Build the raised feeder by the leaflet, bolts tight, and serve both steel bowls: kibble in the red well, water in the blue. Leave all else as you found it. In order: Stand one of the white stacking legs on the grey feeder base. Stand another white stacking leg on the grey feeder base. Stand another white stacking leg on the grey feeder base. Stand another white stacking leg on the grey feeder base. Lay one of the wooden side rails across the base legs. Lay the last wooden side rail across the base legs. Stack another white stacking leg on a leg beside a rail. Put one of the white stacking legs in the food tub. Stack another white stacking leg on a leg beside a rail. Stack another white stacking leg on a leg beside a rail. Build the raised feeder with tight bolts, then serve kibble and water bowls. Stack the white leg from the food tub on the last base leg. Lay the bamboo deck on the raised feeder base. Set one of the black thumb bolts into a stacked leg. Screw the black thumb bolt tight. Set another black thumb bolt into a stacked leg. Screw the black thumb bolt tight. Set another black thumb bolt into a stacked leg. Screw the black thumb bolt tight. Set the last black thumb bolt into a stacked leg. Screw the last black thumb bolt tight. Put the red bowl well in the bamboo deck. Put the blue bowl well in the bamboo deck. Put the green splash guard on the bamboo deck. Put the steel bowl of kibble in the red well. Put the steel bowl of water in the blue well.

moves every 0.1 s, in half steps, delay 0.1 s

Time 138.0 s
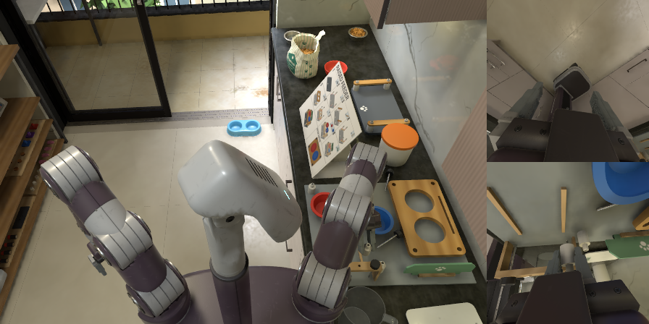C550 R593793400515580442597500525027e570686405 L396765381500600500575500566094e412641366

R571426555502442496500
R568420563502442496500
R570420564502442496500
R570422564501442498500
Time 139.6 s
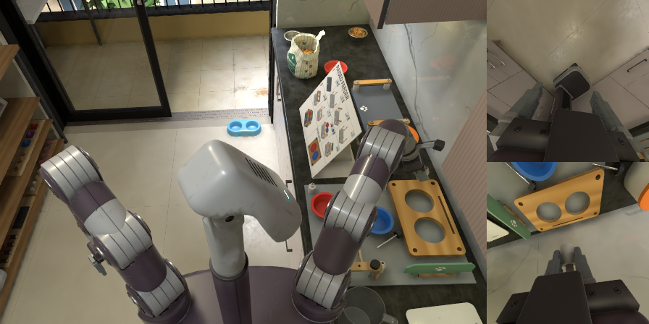C550 R634747440557582498509496600027e570660392 L396765381500600500575500566094e412641366

hold
B501500500
B505500500
B511500500
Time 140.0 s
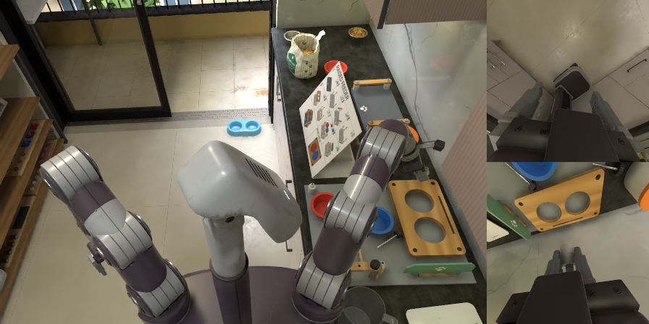C550 R634747440557582498509496600027e570660393 L396765381500600500575500566094e412641366

B517500500
B523500500
B529500500
B535500500
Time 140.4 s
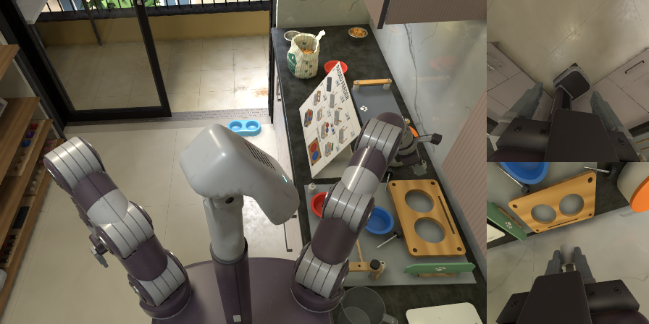C550 R634747448557582498509496600027e570660399 L395765388500600500575500566094e411641373

B540500500
B544500500
B549500501
B553500501
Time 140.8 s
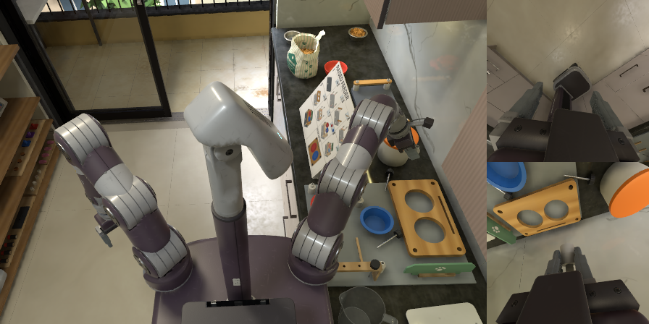C550 R633747465557582498509496600027e570660416 L395765406500600500575500566094e411641389

B557500500
B560500500
B563500500
B565500500
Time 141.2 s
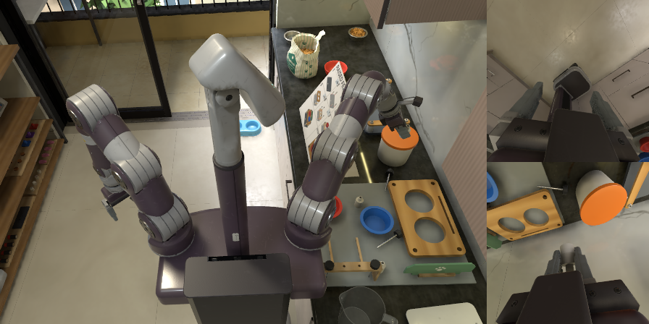C550 R632747490557582498509496600027e569660439 L394765430500600500575500566094e410641413

B568500500
B570500501
B570500501
B571500500
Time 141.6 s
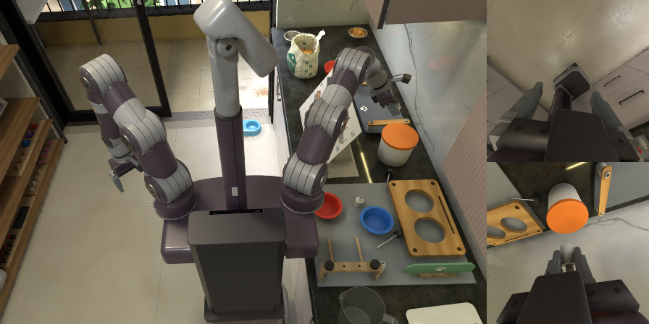C550 R632747519557582498508496600027e568660468 L393765459500600500575500566094e410641441

B571500500
B570500500
B569500500
B567500500
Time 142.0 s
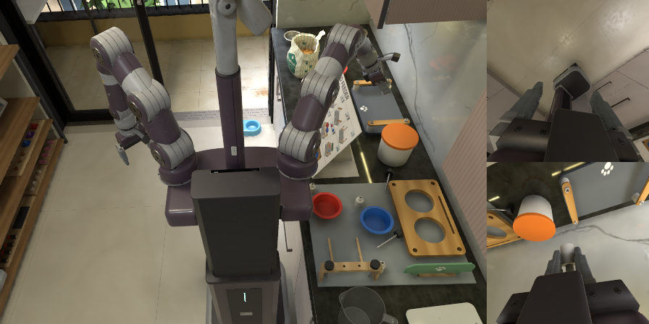C550 R631747549557582498509496600027e567660498 L393765489500600500575500566094e409641471

B565500501
B563500501
B560500500
B556500500
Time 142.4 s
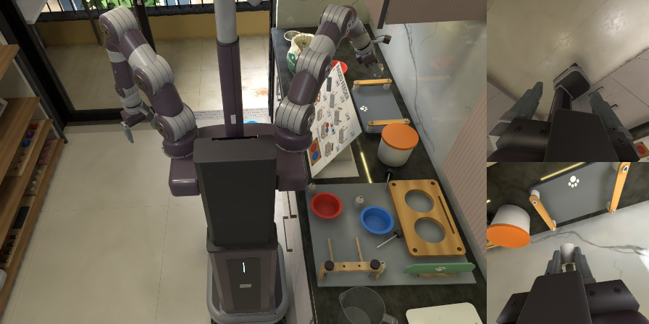C550 R630747577557582498508496600027e566660526 L392765516500600500575500567094e408641498

B552500500
B548500500
B543500500
B538500500
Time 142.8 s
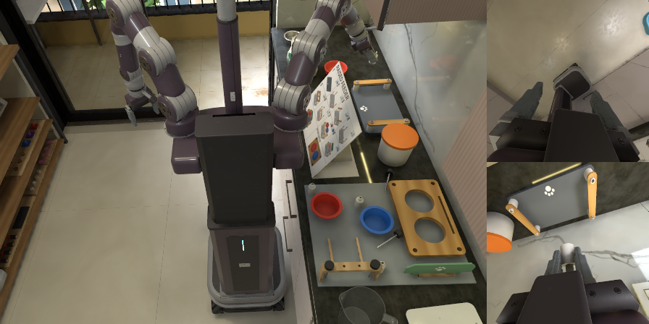C550 R629747599557582498508496600027e566660548 L391765538500600500575500567094e407641521

B533500500
B528500500
B522500501
B516500500
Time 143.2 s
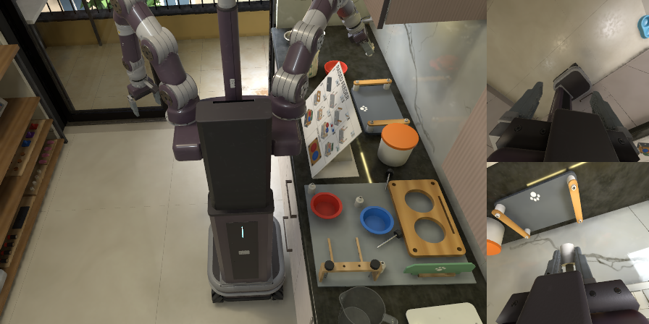C550 R629747612557582498508497600027e565660562 L391765551500600500575500567094e407641535

B510500500
hold
hold
hold
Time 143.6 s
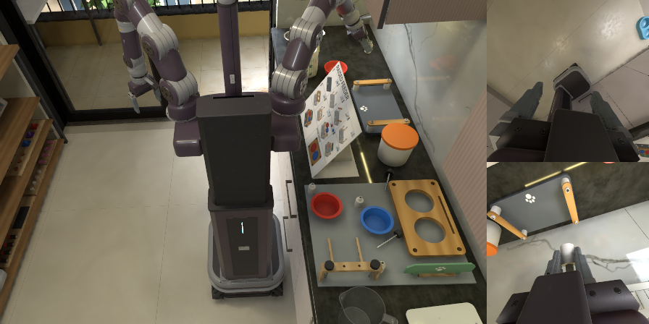C550 R629747616557582498508496600027e565660567 L391765555500600500575500567094e407641540

R499502497 L499502497
R499512502e499514502 L499512502e499512502
R499524502e500526500 L499524502e502526501
R498534499e500538500 L500536500e501538498
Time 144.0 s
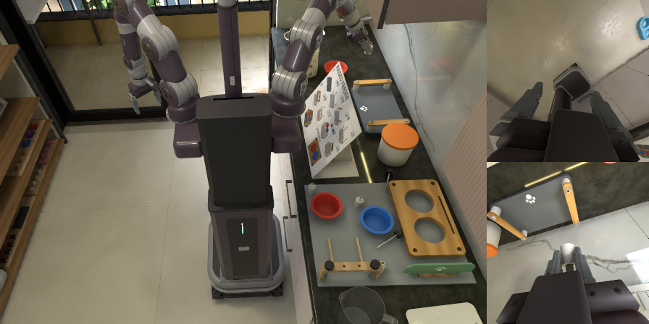C550 R629749615557582498508496600027e565661568 L391767555500600500575500567094e406642540

R500544496e500544500 L499546497e496546503
R500550496e501548503 L500552496e493550506
R499546497e501546503 L499546497e496546503
R498544499e501544503 L499544497e498544504
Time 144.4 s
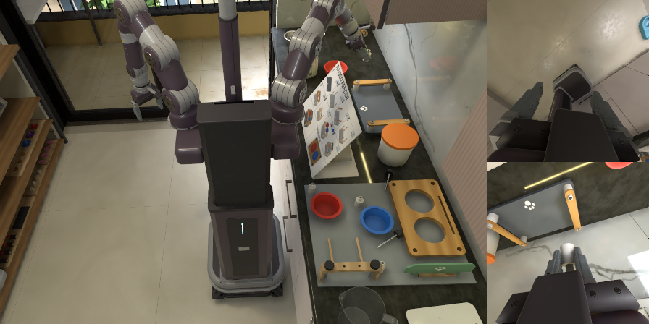C550 R629759615557582498508496600027e565670568 L391777555500600500575500567094e406651541

R499540497e500542500 L499540497e500542500
R499538497e500542500 L499540497e500542500
R499538497e500542500 L499540497e503542499
R499542497e500544500 L501544498e499544502
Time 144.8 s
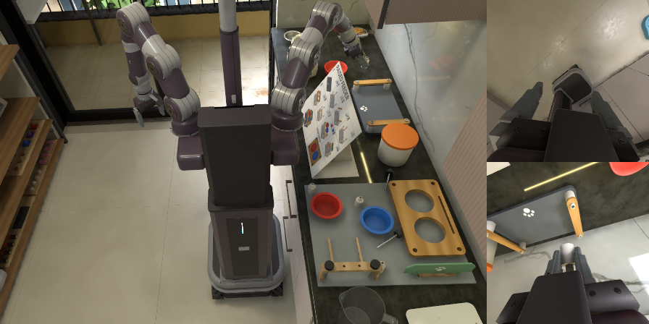C550 R628768615557582498508496600027e565679568 L390786555500600500575500567094e405661541

R501542498e500544500 L501542498e500544500
R500540500e500544500 L498540499e500542500
R499538497e500542500 L498538499e501542498
R499540497e500542500 L499542497e500542500
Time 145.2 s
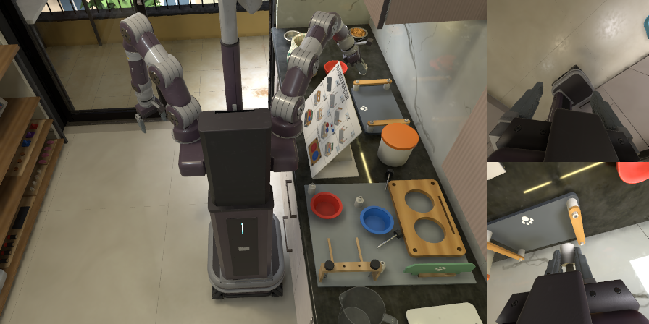C550 R629777615557582498508496600027e566688568 L390795555500600500575500567094e405670541

R499538497e500542500 L501540498e503542499
R499532497e498540499 L501532498e507536494
R499520497e497528496 L499520497e509526491
L499508497
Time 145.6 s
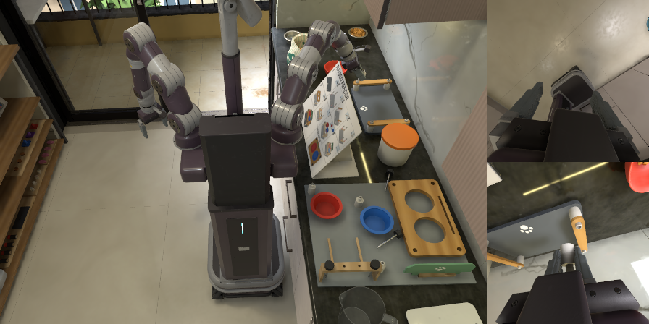C550 R628785615557582498508496600027e565697568 L391803555500600500575500567094e406678541

hold
hold
hold
hold
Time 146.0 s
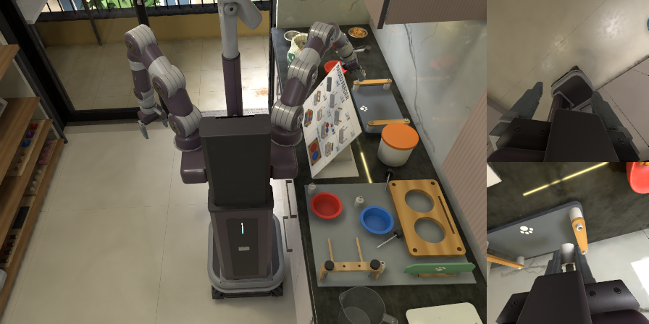C550 R628785615557582498508496600027e565698567 L391803555500600500575500567094e407680540

R510498502505496504500
R523496507509488509500
R545494513508480506500
R562492514506472501500
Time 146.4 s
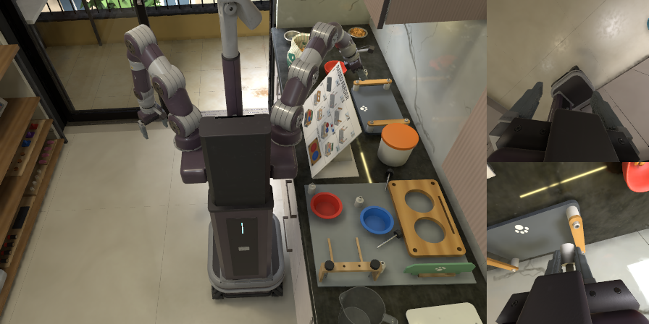C550 R632785616554584504503493600027e567698566 L391804555500600500575500567094e407680540

R571492514504468497500
R575490516501466494500
R572488516498468490500
R566488514495470487500
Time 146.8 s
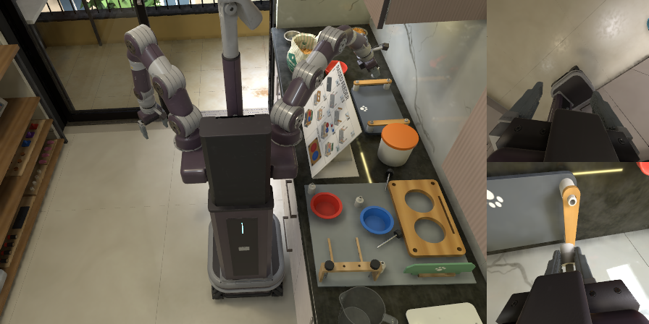C550 R647784620553583517480492598027e575702564 L391804555500600500575500567094e407680540

R549490508493478486500
R530494503493486488500
R513494502
hold
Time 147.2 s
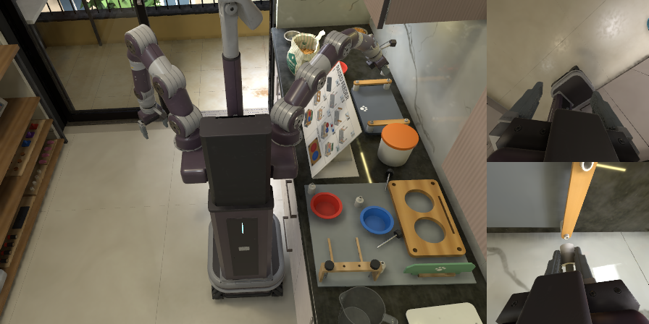C550 R656783622557580521466499594027e580707564 L391803555500600500575500567094e407680540

hold
hold
hold
hold
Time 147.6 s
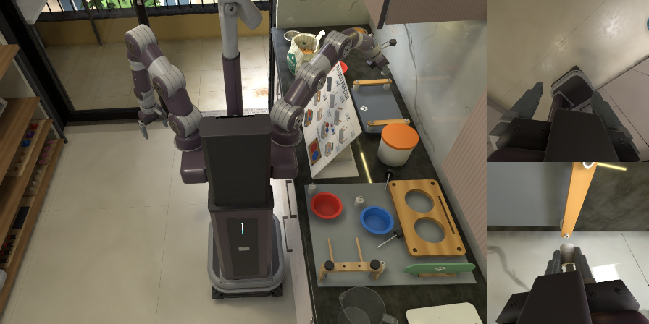C550 R656783622557579521466499594027e580707564 L391804555500600500575500567094e407680540

R498498499
hold
hold
hold
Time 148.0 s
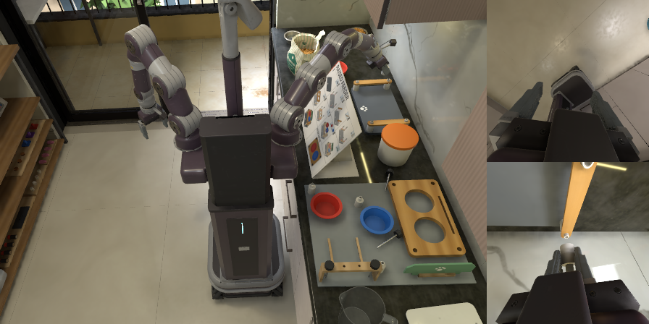C550 R656783623557579521466499594027e580707564 L391804555500600500575500567094e407680540

R508504502
R522514506
R535524510499500502500
R539526512
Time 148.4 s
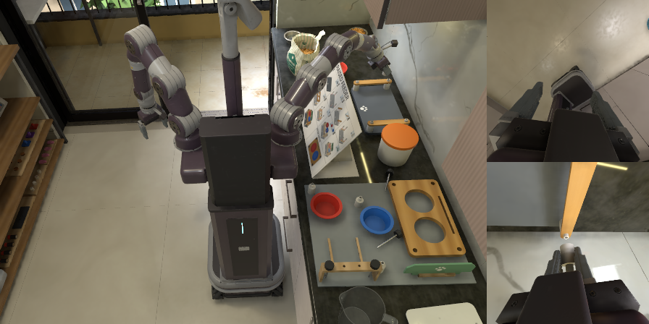C550 R659785624557580521466499594027e582710565 L391804555500600500575500567094e407680540

R530530507
R518530504500500500500
R508524502
R501518498
